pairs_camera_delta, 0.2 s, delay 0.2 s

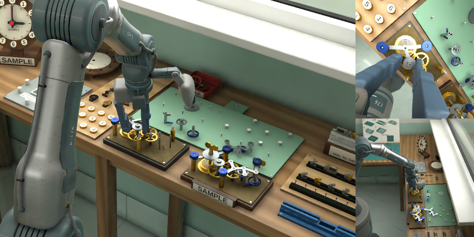R -92 20 1535, 3 73 69, 100 -4 1, 30. Base. Camera 934, 5 -82 -56

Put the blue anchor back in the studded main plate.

position x=+1 y=-9 z=-6 | base forward=+0 left=+0 turn_left=+0.0
